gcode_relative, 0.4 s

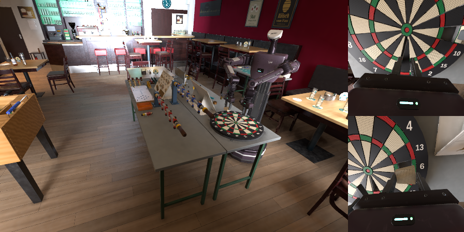R 561 -149 121, 0 0 -100, -50 -86 0, 53. L 570 22 121, 0 0 -100, -50 -86 0, 23. Base. Camera 2050 370 852, -67 -55 -50, -64 77 2

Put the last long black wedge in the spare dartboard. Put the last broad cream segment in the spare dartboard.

T1 G91 G1 X0.3 Y0.8 Z-5.3 A0.0 B0.0 C0.0 S42.7
T2 G91 G1 X0.3 Y0.5 Z-4.8 A0.0 B0.0 C0.0 S0.4
